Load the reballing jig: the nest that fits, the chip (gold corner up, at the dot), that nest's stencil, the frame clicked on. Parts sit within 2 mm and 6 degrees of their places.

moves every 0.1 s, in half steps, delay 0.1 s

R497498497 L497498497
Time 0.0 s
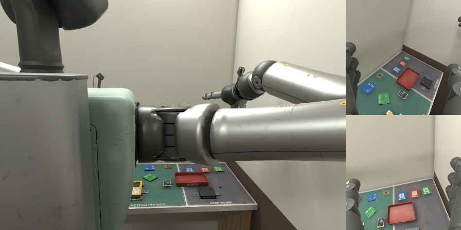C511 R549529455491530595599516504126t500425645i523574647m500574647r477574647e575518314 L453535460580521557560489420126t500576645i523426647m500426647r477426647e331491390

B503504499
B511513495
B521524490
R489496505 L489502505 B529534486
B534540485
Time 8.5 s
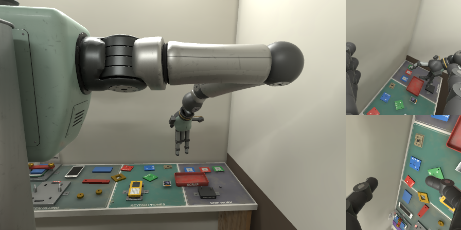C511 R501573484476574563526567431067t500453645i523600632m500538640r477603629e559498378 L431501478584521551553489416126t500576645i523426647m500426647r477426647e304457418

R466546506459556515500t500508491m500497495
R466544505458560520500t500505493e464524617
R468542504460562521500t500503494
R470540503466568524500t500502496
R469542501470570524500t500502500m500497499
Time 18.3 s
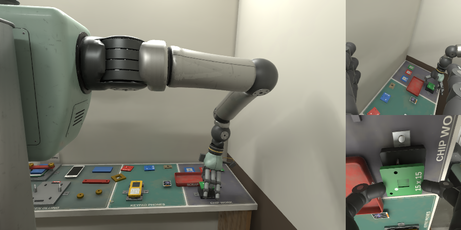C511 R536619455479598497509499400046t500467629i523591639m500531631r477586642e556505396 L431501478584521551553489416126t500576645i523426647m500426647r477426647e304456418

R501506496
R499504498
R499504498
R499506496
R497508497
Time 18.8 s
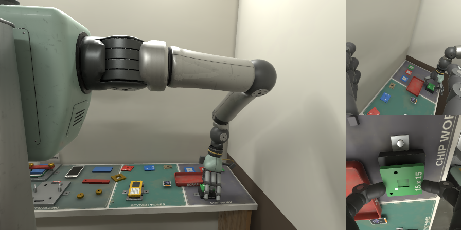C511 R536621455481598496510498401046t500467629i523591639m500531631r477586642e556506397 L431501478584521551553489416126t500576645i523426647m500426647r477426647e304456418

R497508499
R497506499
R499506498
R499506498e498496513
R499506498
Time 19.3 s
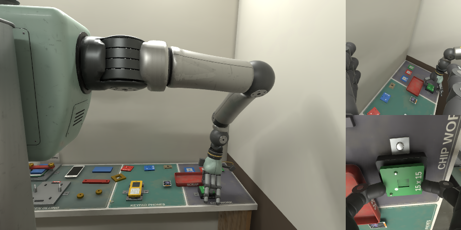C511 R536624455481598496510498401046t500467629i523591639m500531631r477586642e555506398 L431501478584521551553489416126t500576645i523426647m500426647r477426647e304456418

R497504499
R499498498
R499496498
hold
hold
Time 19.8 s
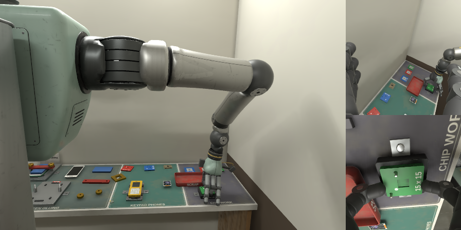C511 R536624455481598496510498401046t500467629i523591639m500531631r477586642e555506399 L431501478584521551553489416126t500576645i523426647m500426647r477426647e304456418

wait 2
R497496497
Rt500501499m500498499
Rt500500501m500501500
R497490499i500511491m500498499r500517487
R491466497501500497500t500502500i500509492m500495498r500514490
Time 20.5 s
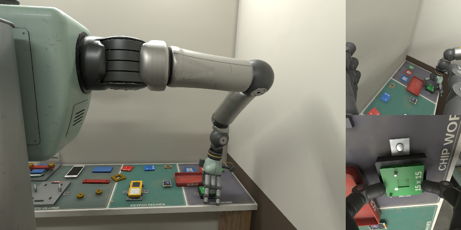C511 R536624455481598496510498401046t500467629i523591639m500531631r477586642e555506399 L431501478584521551553489416126t500576645i523426647m500426647r477426647e304456418

R479442494505498496500i500504497m500494498r500505496
R450428489512496492500t500502499i500495504m500495499r500495504
R421426481519494486500t500499499i500504497m500500501r500505496
R397440478523492480500t500502500m500498502
R386458478525490479500t500505500m500496501
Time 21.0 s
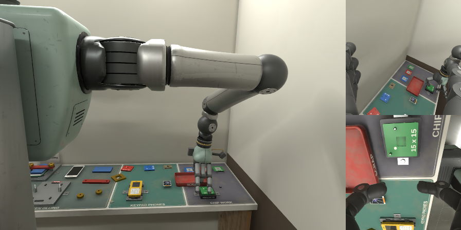C511 R524608452490599506514508401040t500468629i523598634m500526630r477597634e558503388 L431501478584521550553489416126t500576645i523426647m500426647r477426647e304456418

R380472477524490482500t500506500i500503497
R375482477520492485500t500506500m500495500
R377490476513492489500m500496500e467504613
R375494477508490493500t500503500
R378500480501490496500t500503500
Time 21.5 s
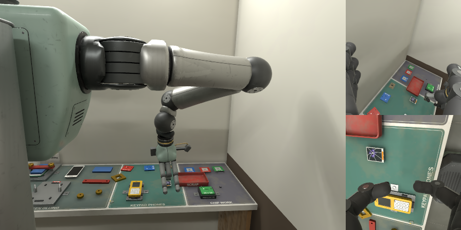C511 R491602446503597524524522406028t500474629i523600632m500520631r477602630e554504401 L431501478584521551553489416126t500576645i523426647m500426647r477426647e304456418

R377508476491490499500t500504499
R378514478484488501500t500500499m500499500e384514642
R380522477480488502500t500502498i500502498m500495498r500499501e376502623
R382536479477488501500t500502500i500503497m500500501r500500499e372506606
R393548481477490501500t500502500i500503497m500498500r500499500e387526574
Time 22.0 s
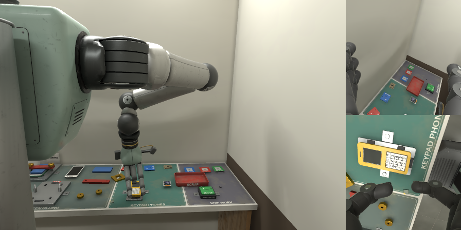C511 R459607441502599513534512407023t500477628i523599633m500517630r477602630e527506441 L431501478584521551553489416126t500576645i523426647m500426647r477426647e304456418

R415558483482492502500m500502501r500501499e417544543
R444562488488494502500m500502500r500504496e448546521
R472554492494496502500r500504496
R491540497r500504496e494536495
R499518498r500503498e508526491
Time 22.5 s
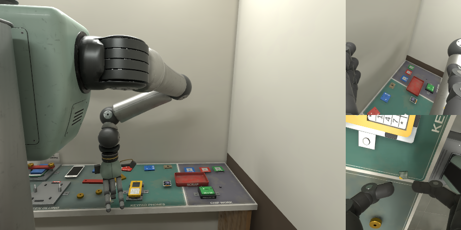C511 R442622438501600500540500408023t500479629i523598633m500519631r477600632e505516452 L431501478584521551553489416126t500576645i523426647m500426647r477426647e304456418

R501504497r500502498e509510495
Rr500503497e504500499
R499500498500500500500
R499500498
hold
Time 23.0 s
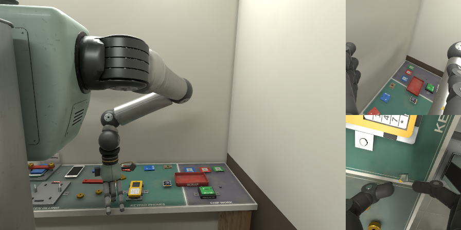C511 R442624438501600501540500408023t500479629i523598633m500519631r477602629e506519451 L431501478584521551553489416126t500576645i523426647m500426647r477426647e304456418

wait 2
R499500498500502500500
R499504496498504501500
R499508496499504503500
R499510496501504502500
R499510496500504500500
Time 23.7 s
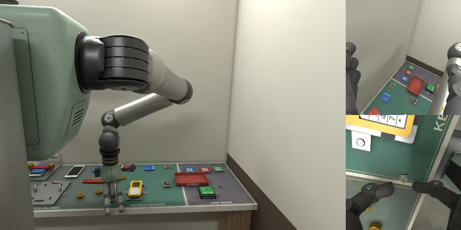C511 R442625437500600500538500407023t500479629i523598633m500519631r477603629e507520451 L431501478584521551553489416126t500576645i523426647m500426647r477426647e304456418

R497510499
R499510498
R499510498
R499510498
R499510498
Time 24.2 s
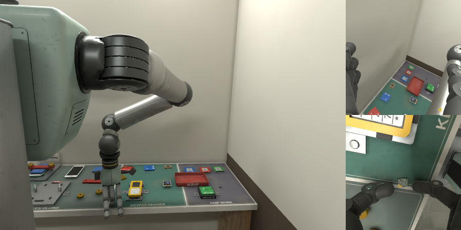C511 R442628437500600500536500407023t500479629i523598633m500519631r477603629e506522451 L431501478584521551553489416126t500576645i523426647m500426647r477426647e304456418

R501510497
R499498498
Rt500500501
Rm500500501
hold
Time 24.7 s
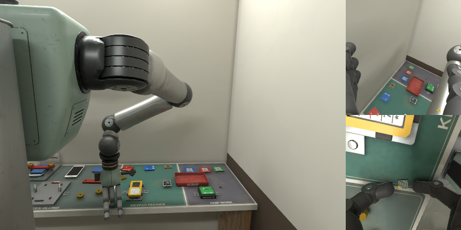C511 R442629437500600500536500407023t500479628i523598633m500520630r477603629e506523450 L431501478584521551553489416126t500576645i523426647m500426647r477426647e304456418

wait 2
Rt500502500m500498500
R501500497t500505500m500495500
hold
Rm500495500
R499502498t500503500m500495500
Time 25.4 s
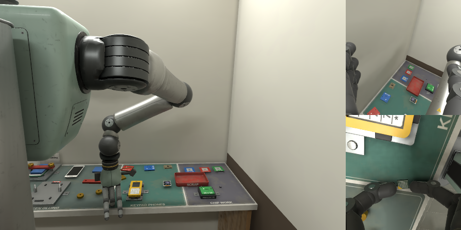C511 R442629437500600500536500407015t500482628i523598633m500515630r477603629e506523450 L431501478584521551553489416126t500576645i523426647m500426647r477426647e304456418

Rt500503500m500495500
Rm500496501
Rt500503501m500496501
Rt500499500m500498499r500499501
R499500498t500502498i500502499m500496497r500495504
Ri500498501m500495497r500494505
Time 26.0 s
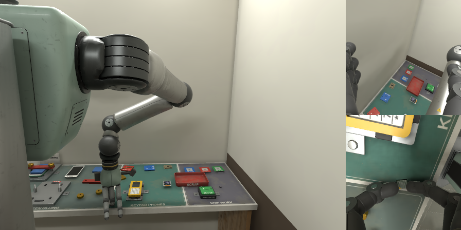C511 R442629437500600500536500407009t500485629i523598633m500511631r477603629e506523450 L431501478584521551553489416126t500576645i523426647m500426647r477426647e304456418

Rt500504498i500496503m500494497r500494505
Rt500503499i500494505r500494505
Ri500493505r500494505
Ri500493505r500493505
R499496498i500497502r500493504
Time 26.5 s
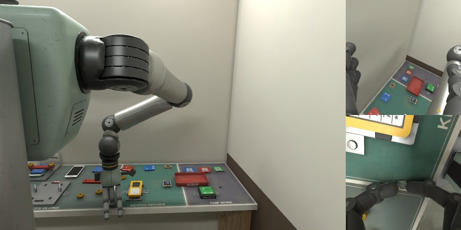C511 R442629437500600500536500407009t500484629i523593637m500511630r477595636e506523450 L431501478584521551553489416126t500576645i523426647m500426647r477426647e304456418

R502486499i500497502m500495498r500495503
R506470500t500504498r500495503
R517446501502502499500r500494503
R535430504504502499500
R562430510508504498500
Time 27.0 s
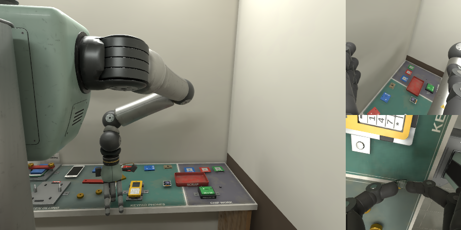C511 R443622437500600500535500406009t500484629i523588640m500511631r477586641e508519450 L431501478584521551553489416126t500576645i523426647m500426647r477426647e304456418

R586442513511508496500
R601460514513510496500
R608476516513508496500e592468427
R610486517511508494500
R609492518509510495500
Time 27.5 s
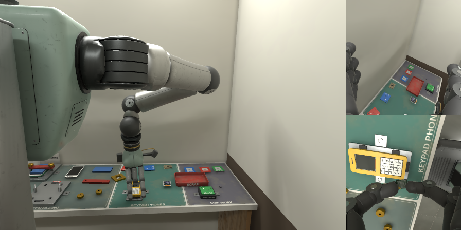C511 R466609442503599510529509405009t500484629i523588640m500511631r477582643e531508437 L431501478584521550553489416126t500576645i523426647m500426647r477426647e304456418

R608496516506510498500
R610498517502510499500
R610500517499510498500
R609502518498508501500
R609504518492508502500
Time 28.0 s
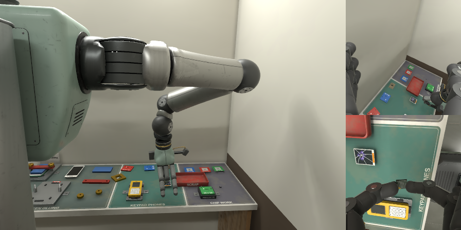C511 R496608447506599513521512403009t500484629i523588640m500511631r477582643e552504408 L431501478584521551553489416126t500576645i523426647m500426647r477426647e304456418

R609508518489508504500
R605514519489508506500
R602524518489508506500
R588534514491508505500
R571538511493506504500
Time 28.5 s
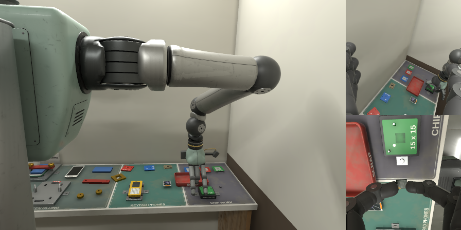C511 R526612452501600504513504401009t500484629i523588640m500511631r477582643e557504394 L431501478584521551553489416126t500576645i523426647m500426647r477426647e304456418

R544536505496504501500
R520530502498502501500
R506524498
R499514498
R497506499e498496513
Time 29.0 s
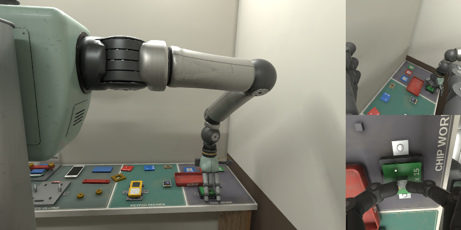C511 R537622454499600499510500400009t500484629i523588640m500511631r477582643e556505397 L431501478584521551553489416126t500576645i523426647m500426647r477426647e304456418

hold
hold
hold
hold
R499498496
R498498494
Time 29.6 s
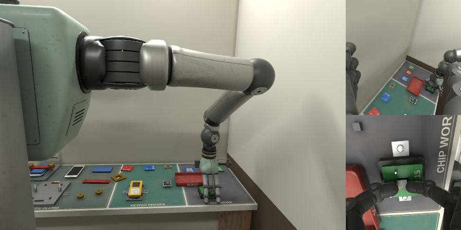C511 R537623455499600500510500400009t500484629i523588640m500511631r477582643e555505398 L431501478584521551553489416126t500576645i523426647m500426647r477426647e304456418

R498500494
R499502496
hold
hold
R497498499
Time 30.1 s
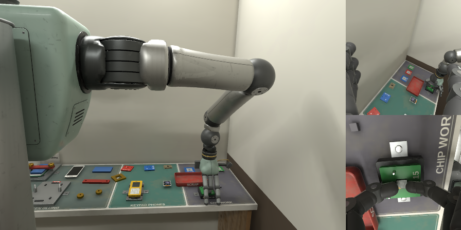C511 R537624454499600500510500400009t500484629i523588640m500511631r477582643e555505398 L431501478584521551553489416126t500576645i523426647m500426647r477426647e304456418

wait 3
Rt500502499m500497498
R499496498t500499500m500499500
Rm500501500
hold
Rt500498500i500502499m500503500r500503499
Ri500508494m500504500r500511494
Rt500499500i500509493r500515491
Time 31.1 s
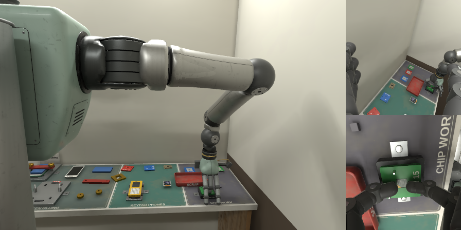C511 R537623454499600500510500400011t500483629i523589640m500512631r477583643e555505398 L431501478584521551553489416126t500576645i523426647m500426647r477426647e304456418

Ri500506496r500513491
Rt500501500i500505496r500510492
Ri500505496r500506494
R497492499501500497500t500499500i500506495m500502500r500505496
R498472501t500495500i500506495m500505500
